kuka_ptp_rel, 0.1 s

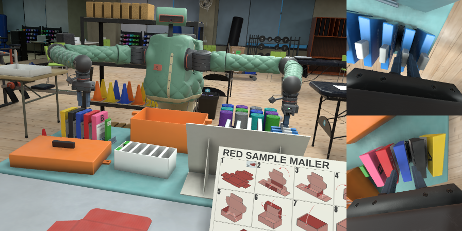R joints 93 43 -92 101 92 -89 57, 795 -178 193, 0 0 -100, 2 -100 0, 36. L joints 82 98 -86 100 90 -85 -81, 540 808 149, 0 0 -100, -99 -13 0, 14. Torso joints 579. Camera 2077 763 586, -91 -32 -27, -34 94 5

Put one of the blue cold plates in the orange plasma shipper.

L: PTP_REL {A1 0.21, A2 0.03, A3 0.67, A4 0.08, A5 0.11, A6 -0.87, A7 0.05}
L: GRIP(0.4)
